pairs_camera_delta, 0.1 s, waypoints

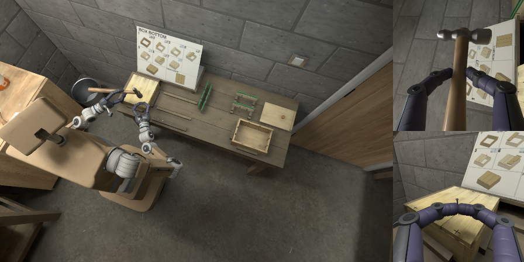R -355 -181 1397, -24 -92 31, 97 -24 7, 0, tips 0 -7 130, 0 5 131. L -418 -220 1268, 83 -55 -4, 22 27 94, 15, tips 0 18 145, 0 -14 146. Base. Camera 1385, -1 -31 -95

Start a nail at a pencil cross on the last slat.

R: position x=-1 y=+5 z=+17 rotation rx=+0.3 ry=+0.0 rz=+0.0 thumb thumb_x=+0 thumb_y=+2 thumb_z=-2 index index_x=+0 index_y=-5 index_z=-3 | L: position x=+0 y=+0 z=-1 rotation rx=+0.0 ry=+0.3 rz=-0.1 grip=-15 thumb thumb_x=+0 thumb_y=-29 thumb_z=-15 index index_x=+0 index_y=+37 index_z=-24 | base forward=+0 left=+0 turn_left=+0.0
